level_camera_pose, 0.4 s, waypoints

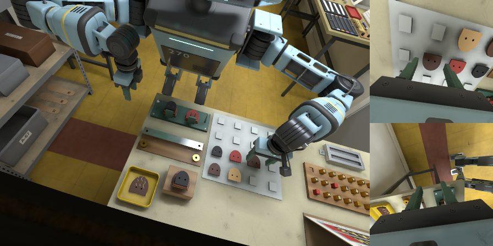R -123 540 462, 0 100 0, 23 0 97, 46. L 369 605 248, 2 100 1, -97 2 24, 64. Base. Camera 650, 13 84 53, 99 -15 0
R469635365500600500523500597046 L592651312502600501403502524064 B500500500

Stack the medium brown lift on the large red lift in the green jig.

L592657312501600501403501523064
